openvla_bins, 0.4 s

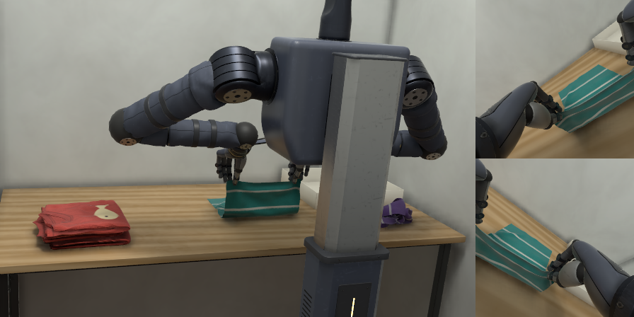R 173 59 1774, -20 89 42, -32 -46 83, 0, tips 14 36 126, 22 50 125, 4 51 126, -13 47 122, -28 49 109. L -10 61 1712, -8 88 46, 26 47 -85, 0, tips 15 -37 125, 22 -50 126, 4 -51 126, -12 -47 122, -28 -49 109. Base. Camera 610, 7 -97 -24

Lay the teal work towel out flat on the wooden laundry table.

134 156 112 121 128 127 0 128 128 128 128 128 128 128 128 128 128 128 128 128 128 128 134 156 113 121 128 126 0 128 128 128 128 128 128 128 128 128 128 128 128 128 128 128 128 128 128
